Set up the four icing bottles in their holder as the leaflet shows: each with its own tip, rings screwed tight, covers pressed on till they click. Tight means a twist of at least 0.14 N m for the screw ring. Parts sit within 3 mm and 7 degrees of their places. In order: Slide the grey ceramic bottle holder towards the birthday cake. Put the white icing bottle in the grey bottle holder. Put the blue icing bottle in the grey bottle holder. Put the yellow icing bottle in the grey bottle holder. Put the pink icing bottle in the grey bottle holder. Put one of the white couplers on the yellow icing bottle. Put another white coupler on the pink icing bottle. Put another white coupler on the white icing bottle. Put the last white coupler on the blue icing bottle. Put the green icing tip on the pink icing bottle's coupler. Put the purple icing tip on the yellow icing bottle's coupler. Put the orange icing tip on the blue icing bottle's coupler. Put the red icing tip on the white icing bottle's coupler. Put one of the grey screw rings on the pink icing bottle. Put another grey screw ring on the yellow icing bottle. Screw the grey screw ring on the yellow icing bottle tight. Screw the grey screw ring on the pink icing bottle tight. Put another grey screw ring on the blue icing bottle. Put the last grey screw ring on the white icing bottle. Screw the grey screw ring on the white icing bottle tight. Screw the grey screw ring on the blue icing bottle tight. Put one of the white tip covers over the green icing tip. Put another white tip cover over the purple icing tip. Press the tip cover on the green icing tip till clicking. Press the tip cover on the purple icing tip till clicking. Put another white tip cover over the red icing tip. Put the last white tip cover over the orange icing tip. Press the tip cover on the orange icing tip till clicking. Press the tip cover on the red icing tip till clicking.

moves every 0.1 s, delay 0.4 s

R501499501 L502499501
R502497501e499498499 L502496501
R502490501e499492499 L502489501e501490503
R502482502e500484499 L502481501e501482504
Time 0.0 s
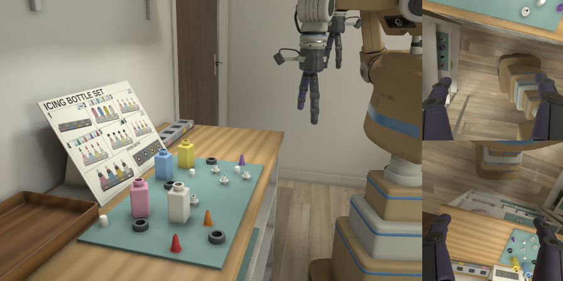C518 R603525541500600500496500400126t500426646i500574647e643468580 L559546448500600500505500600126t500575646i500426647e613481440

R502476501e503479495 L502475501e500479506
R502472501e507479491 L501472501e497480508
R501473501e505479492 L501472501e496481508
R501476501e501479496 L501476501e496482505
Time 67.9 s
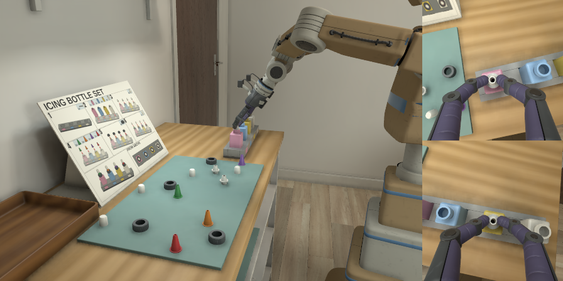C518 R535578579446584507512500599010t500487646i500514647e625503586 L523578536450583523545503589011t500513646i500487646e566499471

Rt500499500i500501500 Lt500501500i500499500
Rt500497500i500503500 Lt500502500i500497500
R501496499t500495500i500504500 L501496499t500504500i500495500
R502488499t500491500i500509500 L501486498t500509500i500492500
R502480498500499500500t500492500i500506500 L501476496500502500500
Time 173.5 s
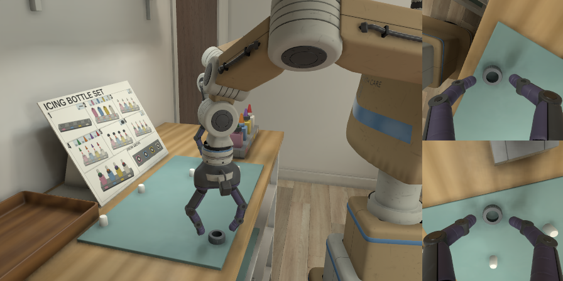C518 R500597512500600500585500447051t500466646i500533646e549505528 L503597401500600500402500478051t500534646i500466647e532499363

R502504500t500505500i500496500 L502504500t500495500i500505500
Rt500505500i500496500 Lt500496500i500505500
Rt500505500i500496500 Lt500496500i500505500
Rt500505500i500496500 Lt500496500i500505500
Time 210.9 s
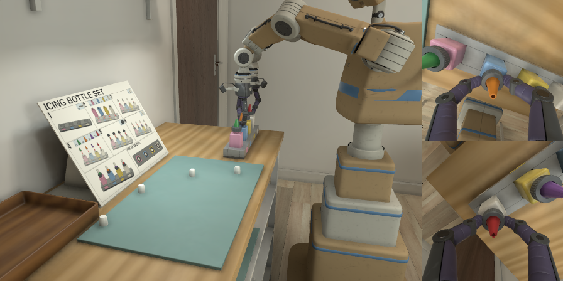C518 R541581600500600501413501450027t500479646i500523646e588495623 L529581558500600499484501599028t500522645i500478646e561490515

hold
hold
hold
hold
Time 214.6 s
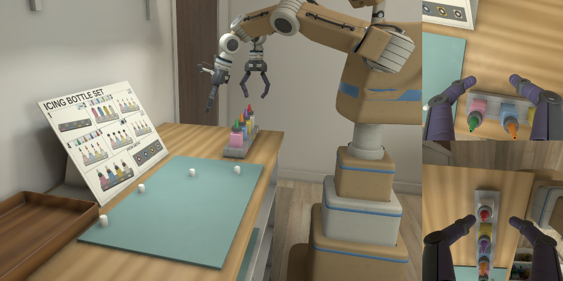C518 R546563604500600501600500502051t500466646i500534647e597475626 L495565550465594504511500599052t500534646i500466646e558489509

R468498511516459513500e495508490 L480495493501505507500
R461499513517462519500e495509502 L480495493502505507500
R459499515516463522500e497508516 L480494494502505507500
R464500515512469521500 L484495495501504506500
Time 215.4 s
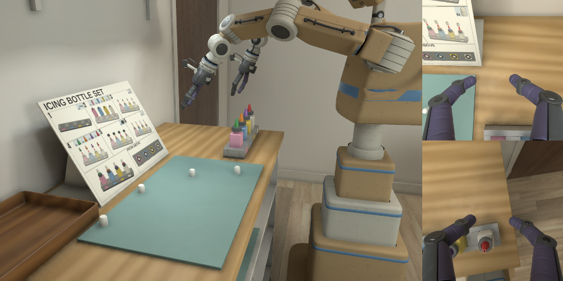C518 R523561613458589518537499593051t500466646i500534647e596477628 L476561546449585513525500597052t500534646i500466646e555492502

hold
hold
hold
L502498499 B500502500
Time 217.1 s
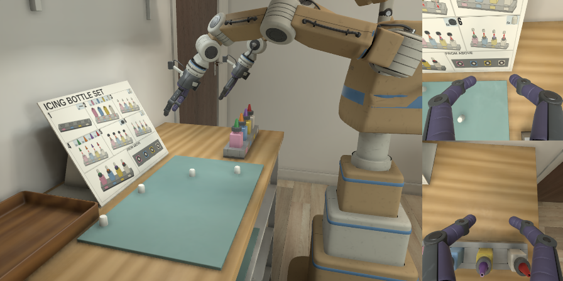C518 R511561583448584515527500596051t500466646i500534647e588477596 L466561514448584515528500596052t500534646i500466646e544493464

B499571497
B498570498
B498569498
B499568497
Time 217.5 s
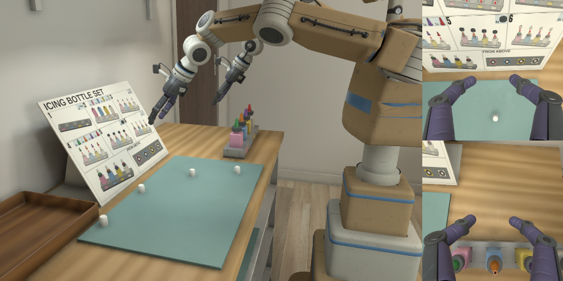C518 R504561555448584515528500596051t500466646i500534647e581477568 L458561486448584515528500596052t500534646i500466646e536493436

B499563498
B499559498
B499554498
B499549498
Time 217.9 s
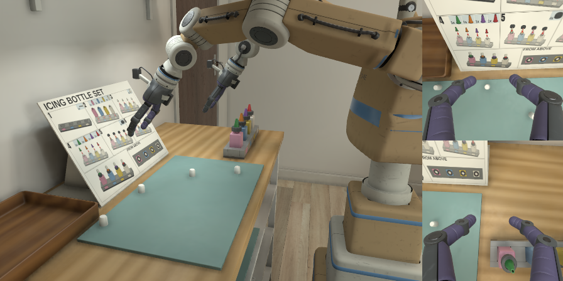C518 R497561526448584516529500596051t500466646i500534647e573477538 L450561457448584516529500596052t500534646i500466646e527493407

B499545498
B499537499
B500531499
B500522499
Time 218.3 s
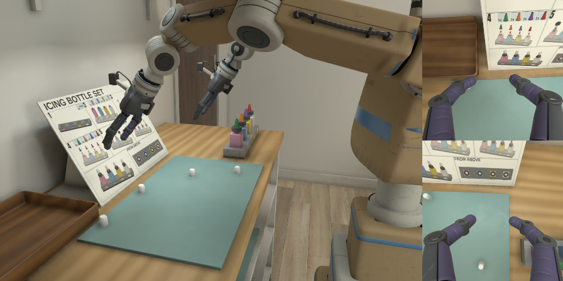C518 R490561502448584516529500596051t500466646i500534647e567477516 L443561434448584516530500596052t500534646i500466646e521493385

B500514499
B500507500
hold
hold
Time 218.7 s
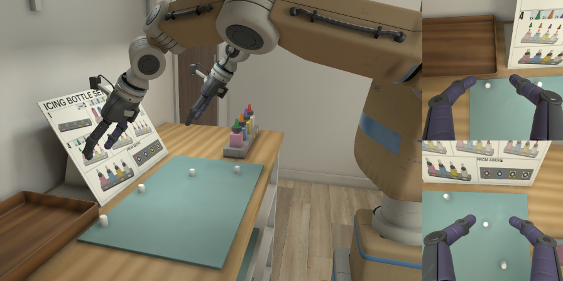C518 R486561488448584517530500595051t500466646i500534647e564477503 L439561420448584517530500595052t500534646i500466646e517493372

R502511500t500504500i500496500 L503511499t500497500i500503500
R502525499t500505500i500495500e489524506 L503525498t500495500i500505500
R502537500t500505500i500495500e486537511 L503537497
R502543501t500505500i500495500e487538508 L503543498t500496500i500505500
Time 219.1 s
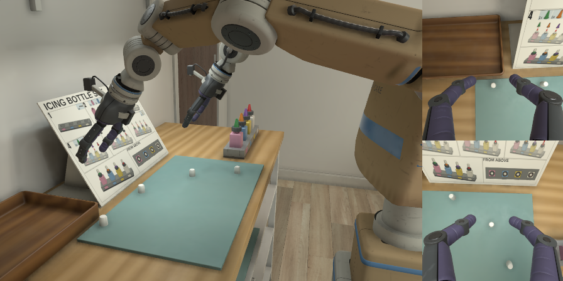C518 R485561486448584516530500595051t500466646i500534647e563477501 L438561418448584516530500595052t500534646i500466646e516493370

R502546500t500505500i500495500 L504546498t500496500i500505500
R503545499t500506498i500492498e491536502 L504545498t500499500i500501500
R503538499t500501500i500498500e494535504 L504538498t500495499i500507498
R503529500 L503529499t500498500i500502500
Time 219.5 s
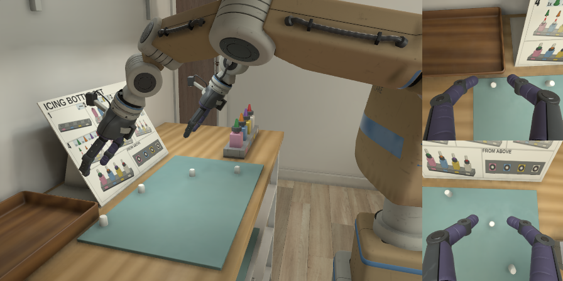C518 R486574486449584516530500595042t500471646i500529647e559490504 L439574417448584516530500595043t500530646i500471646e514502369

R502515500t500499501 L502515499t500494499i500510498
R502504500 Lt500501501i500499501
L503498499t500501501
hold
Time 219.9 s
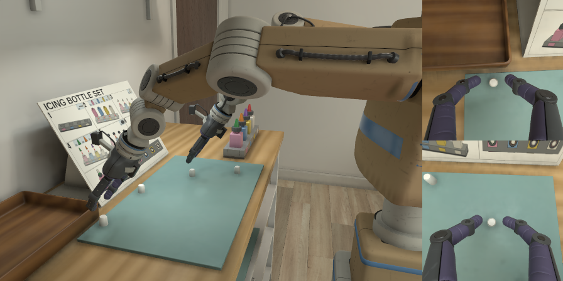C518 R486594486449584516530500595032t500475646i500524646e556503505 L439594417448584516530500595032t500525645i500477645e513513370

R501498500
hold
hold
R501498500
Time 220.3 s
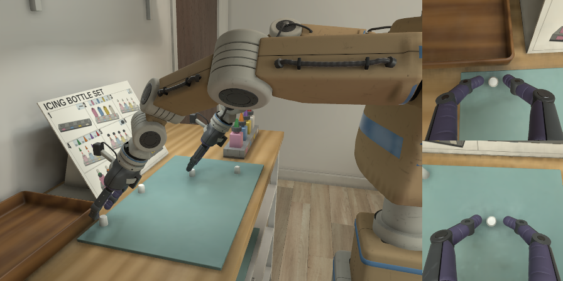C518 R486596486448584516530500595033t500475646i500524647e555504505 L439596417448584516530500595031t500525646i500477646e513514370

R500497499
hold
R501498500
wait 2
R502507500t500505500i500495500 L502506499t500495500i500505500
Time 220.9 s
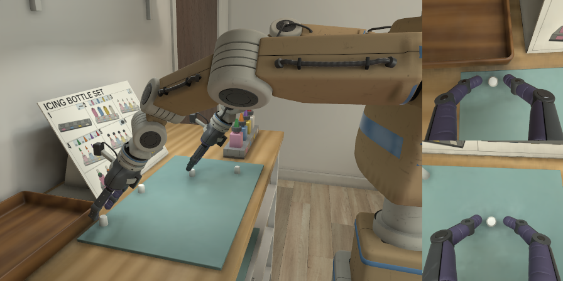C518 R486595486448584516530500595033t500475646i500524647e555504505 L439595417448584516530500595033t500525646i500476646e513514370

R503514499500499501500 L503513499
R502514499t500505500i500495500 L503513500t500495500e502518505
R502508500t500505500i500495500 L502508499t500495500i500505500
R502503500t500505500i500495500e500509502 Lt500495500i500505500
Rt500505500i500495500e500506502 Lt500495500i500505500
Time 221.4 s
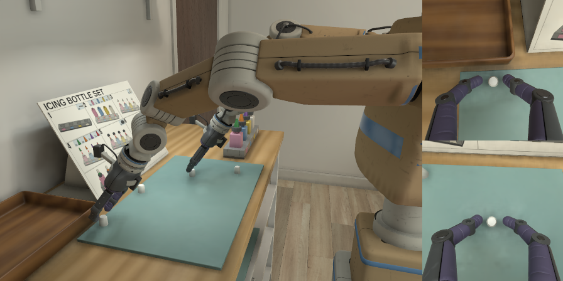C518 R486599485448584516529500596026t500479646i500521647e555507505 L440599417448584516530500595026t500521646i500479646e514516371

Rt500501500i500499500 Li500502500
Rt500504498i500494498 Lt500497498i500505498
R501499500i500493497 Lt500496498i500507497
Rt500506498i500492497 Lt500495498i500508497
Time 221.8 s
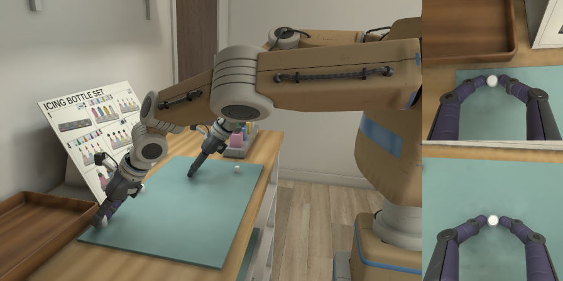C518 R486601486447584516529500596017t500484647i500517647e555509505 L439601417448584516530500595017t500516647i500483647e514519371

hold
hold
hold
hold
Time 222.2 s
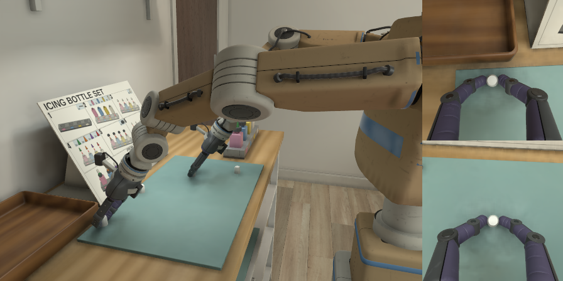C518 R486601486448584516529500596015t500484646i500516646e555509505 L439601417448584516530500595015t500516646i500484646e514519371

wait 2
R501488500 L503486499
R500476499 L505474500
R495467496500497500500 L512466504500501500500
R489464493500494500500 L521462508500503500500
R484464491500492499500 L527463511500504500500
R480464489500490499500 L530465513500505500500
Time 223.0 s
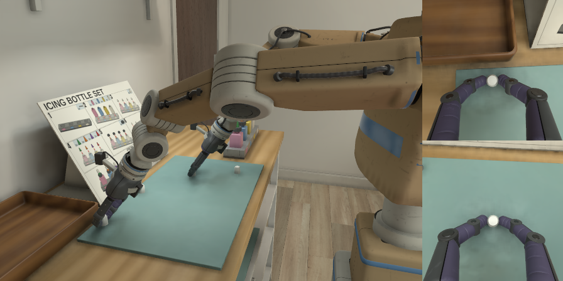C518 R486596486447584516529500596015t500485646i500516646e556506506 L440596417448584516530500595015t500515646i500484646e513514369

R479465488500490500500 L531466514500505499500
R479465489500490500500 L531466514499505499500
R479465488500489500500 L532466515499505499500
R480466489500489501500 L531467514500505499500
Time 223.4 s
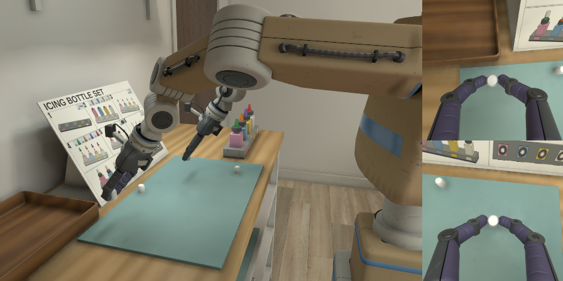C518 R480583482447584511520500598015t500485646i500516646e556498504 L449583421448583519534500594015t500515646i500484646e513501364

R483471490500491501500 L527472512500504499500
R488479493500494500500 L520479509499503500500
R493487496500497501500 L512488505
L505496502500501499500
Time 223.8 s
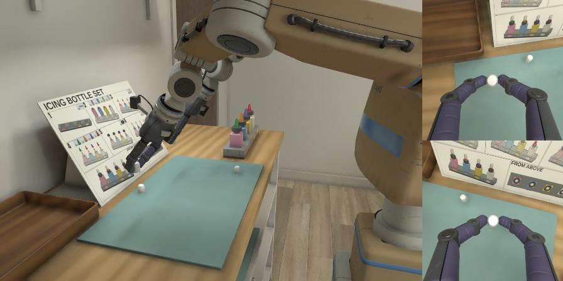C518 R470569477446584502504500600015t500485646i500516646e556492498 L462568427450583523542500591015t500515646i500484646e515491362

hold
hold
hold
hold
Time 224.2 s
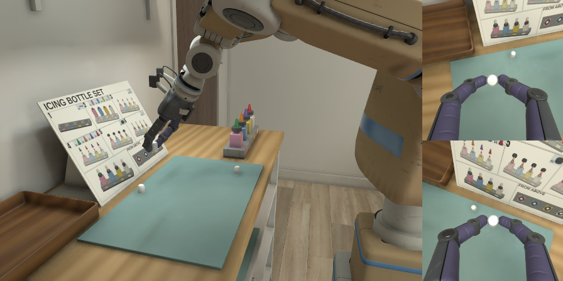C518 R465561474445584498496500600015t500485646i500516646e556492493 L469561430451584524545500589015t500515646i500484646e516487363

R503499501 L501498500
hold
R503499500 L501499501
R502499500500500499500
hold
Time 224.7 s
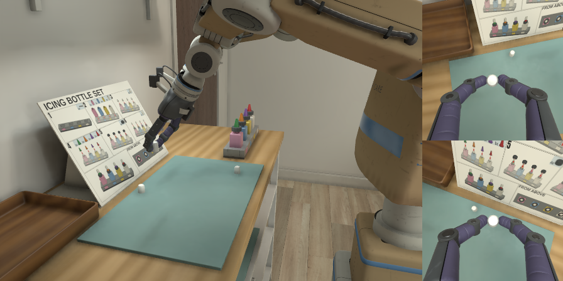C518 R465561474445584498496500600015t500485646i500516646e556491494 L469561430451584525545500589015t500515646i500484646e516487363

hold
R503499500 B500498498
B498490493
B496478485
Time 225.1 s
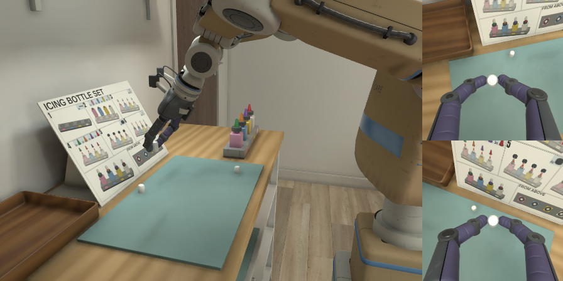C518 R465561474446584498496500600015t500485646i500516646e556492493 L468561430451584525545500589015t500515646i500484646e516487363

B495466478
B493457471
B491449465
B489442461
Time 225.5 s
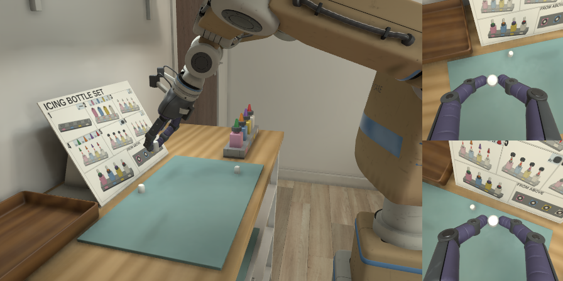C518 R467562478446584499497499600015t500485646i500516646e560491500 L470562434452584526547500588015t500515646i500484646e517487370

B489439459
B488437458
B488438458
B489440459
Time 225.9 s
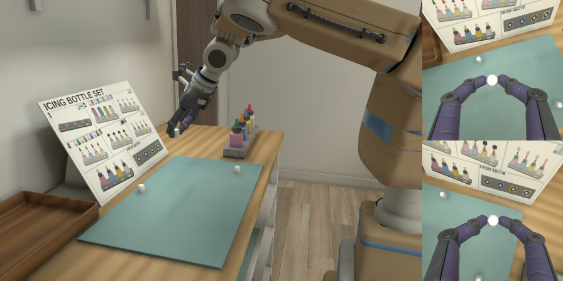C518 R484562511446584504507500600015t500485646i500516646e579491524 L482561467454584530555500584015t500515646i500484646e524487399

B491446464
B492453469
B493462475
B495474482
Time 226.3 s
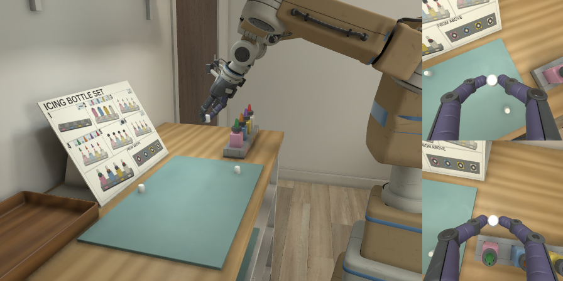C518 R515561554447584511521500598015t500485646i500516646e606491550 L506561511459584536566500575015t500515646i500484646e536487434

B498485490
hold
hold
hold
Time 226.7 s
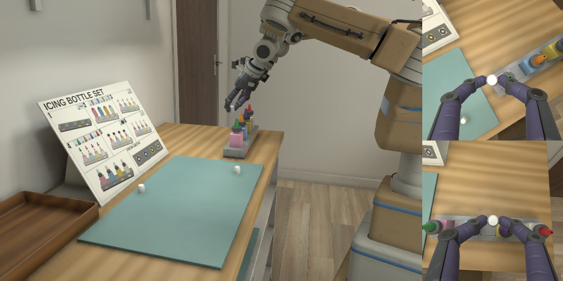C518 R533561576448584515528500596015t500485646i500516646e625492565 L522561533462584538571501570015t500515646i500484646e545487454

hold
hold
hold
hold
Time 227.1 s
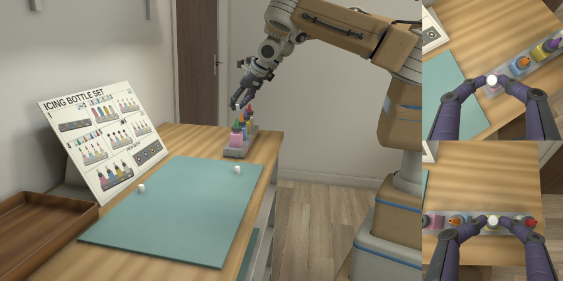C518 R535562578448584516529500596015t500485646i500516646e627492566 L523562535462584539572500569015t500515646i500484646e546487456

R501505500 L500504501
R501511501500499501500 L500511502
R502514501 L500515501500501500500
R502514501 L501515500
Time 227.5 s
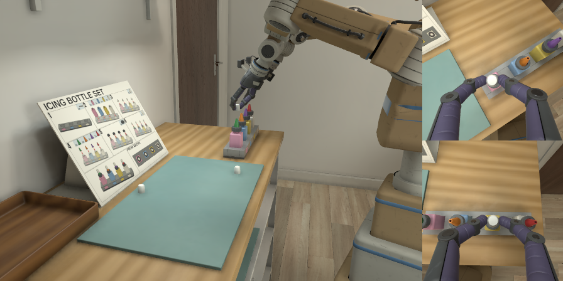C518 R535561578448584516529500596015t500485646i500516646e626492566 L523561536462584539572500569015t500515646i500484646e546487456

R502512500 L502512499
R502509500 L502509499
R502508500 L501508499
R502507499 L501508499
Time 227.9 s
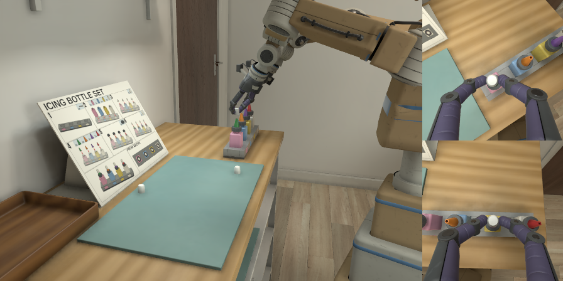C518 R535568578448584515528500596015t500485646i500516646e626495568 L523568536463584539573500569015t500515646i500484646e546491457

R502504499
hold
hold
Rt500504499i500495499
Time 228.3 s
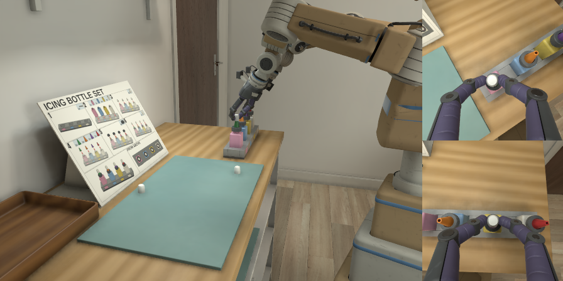C518 R535572579448584515528500596015t500485646i500516646e626498568 L523572536463584539573500569015t500515646i500484646e545494458

hold
hold
R502498500i500494498 L501499500
hold
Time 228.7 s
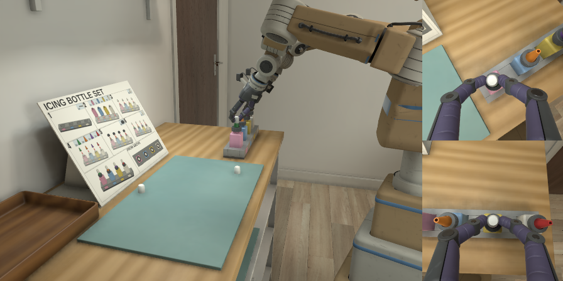C518 R535573578448584515528500596015t500485646i500517647e626498568 L523572536463584540573500569015t500515646i500484646e545494458

hold
hold
R502498500t500502499i500497499 L502498499t500497499i500503499
R502497500t500501500i500500501 L502497499t500501500i500501500
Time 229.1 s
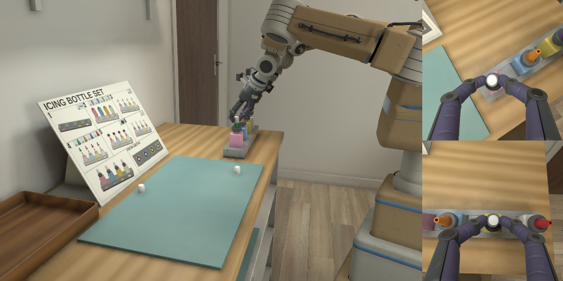C518 R535572579448584515528500596016t500485646i500517647e626498568 L523572536463584540573500569015t500515646i500484646e545494458

Rt500498500i500502500 L501496500t500502500i500498500
R502495499t500496500i500504500 L501495500t500504500i500496500
R503488500t500493500i500505499 L502488499t500504500i500495500
R504482500t500495500i500503500 L503482499t500504500i500497500
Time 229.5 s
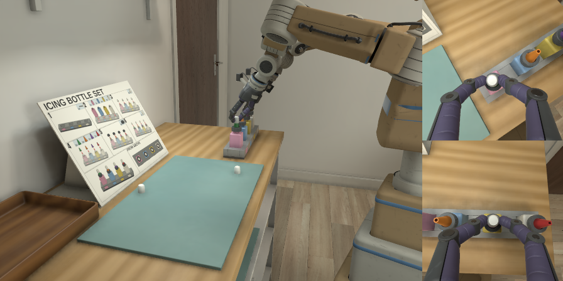C518 R535572579448584515528500596016t500484646i500517647e626498568 L523572536463584540573500569015t500516646i500484646e545494458

R504487500i500501500 L503487499
L502495499i500499500
hold
hold
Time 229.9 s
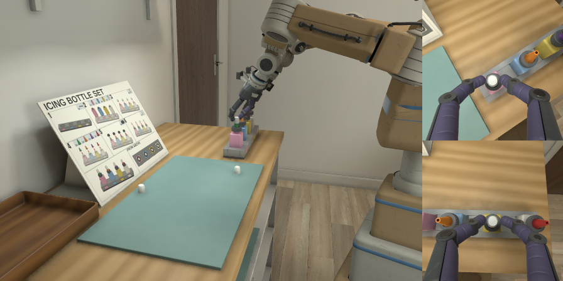C518 R535569579447584516528500596026t500479646i500522647e627495569 L523569536463584540573500569024t500520646i500480647e546491457

Rt500506500i500494500 Lt500495500i500505500
R502499499 L502499499
Rt500506500i500494500 Lt500495500i500505500
Rt500506500i500494500 L501500500t500495500i500505500
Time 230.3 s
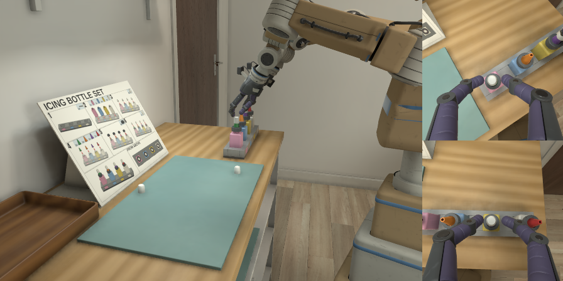C518 R535567579448584515528500596028t500478646i500522647e627494569 L523567536463584540573500569027t500522646i500479647e546491457

R502499499t500506500i500494500 Lt500495500i500505500
Rt500506500i500494500 L501499499t500495500i500505500
Rt500506499i500493499 L502501499t500495500i500505500
Rt500506499i500493499 L502503499t500495500i500505500
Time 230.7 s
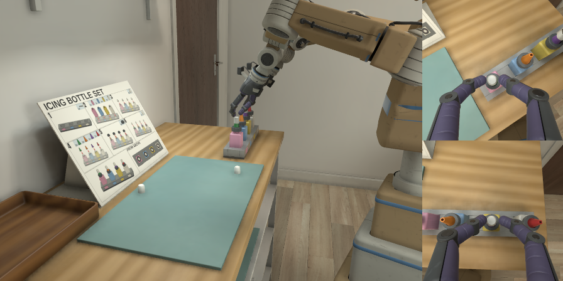C518 R535567579448584515528500596013t500485646i500515647e627494569 L524567536463584540573500569015t500515646i500484647e546491458

Rt500502499i500497499 L502505498t500495500i500505500
Rt500506498i500490496 L502506498t500499499i500502499
Rt500507497i500489495 L502507498t500494496i500510495
Ri500490496 L502509498t500488494i500519491
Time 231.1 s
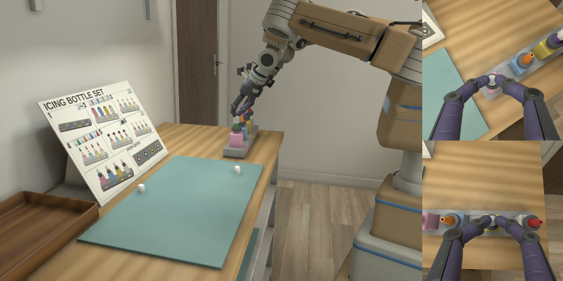C518 R536567579448584515528500596000t500492646i500508647e627494569 L524568536463584540573500569004t500510646i500489647e546492458

Rt500503499i500496498 L502509499t500485492i500524487
Rt500502499
L502509499
Ri500496498 Lt500486493
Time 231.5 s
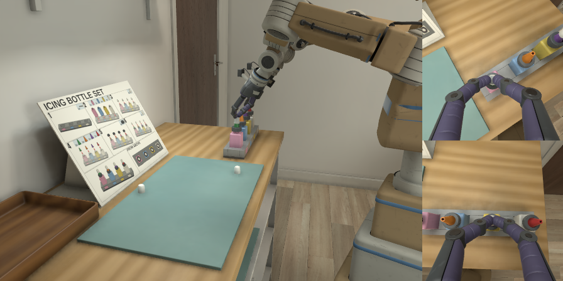C518 R536567579448584515528500596000t500494646i500506646e627495569 L524569536462583540573500569001t500507645i500490646e545492457

hold
hold
R501501500t500502499
R502504500
